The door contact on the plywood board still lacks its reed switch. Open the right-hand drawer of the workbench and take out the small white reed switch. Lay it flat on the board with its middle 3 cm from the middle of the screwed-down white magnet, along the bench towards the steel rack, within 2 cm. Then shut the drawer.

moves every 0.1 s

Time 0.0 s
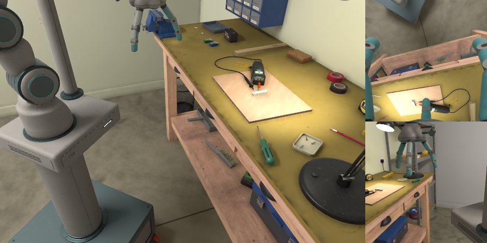C537 R472587497500600500543500590185t500394679i591553679m409553679e386508433

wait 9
R500500499t500501500i499500500m501500500
R503504494502501498500t500512500i490494500m510494500
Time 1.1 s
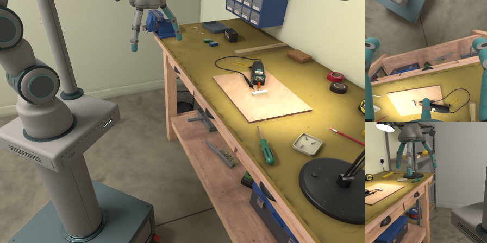C537 R472587497500600500543500590185t500395679i591553679m409553679e386508433

R506509488503501496500
R508513482505502494500t500511499i491495499m509495499
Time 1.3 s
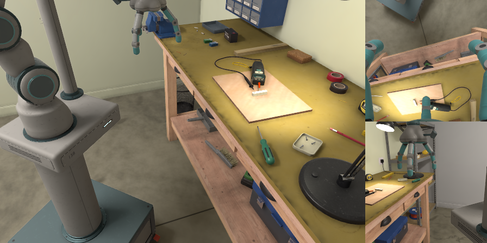C537 R473589494503600502544497590172t500404679i583548680m417548680e383508432

R511517476507503493500t500507499i491495499m509495499
R514521470508504491500t500506500i490494500m509494500
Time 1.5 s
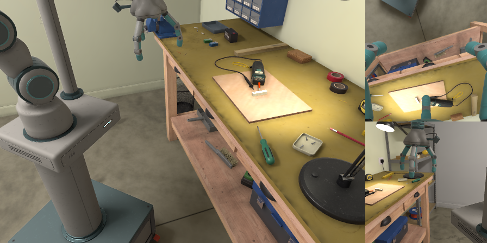C537 R476593489508599508545489588163t500409679i579546679m421546679e379509428

R515525466509504489500t500505500i490494500m510494500
R516525465510504488500t500506500i489494500m511494500
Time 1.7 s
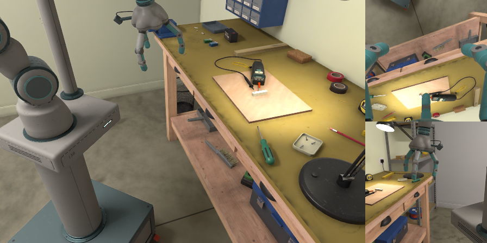C537 R479598482516598515547479586150t500412679i572542679m427542679e373510425

R516526465510504488500t500507500i490494500m510494500
R516526465509504488500t500508500i490494500m510494500
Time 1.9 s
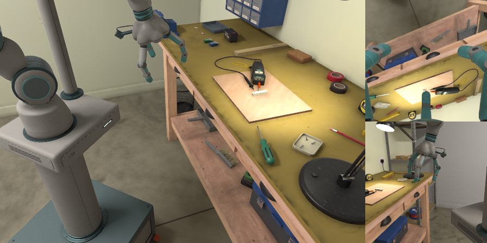C537 R483604475525594522547468582138t500417679i566538679m434538679e368512424

R516526464509505488500t500508500i490494500m511494500
R517526464509505489500t500509500i490494500m511494500
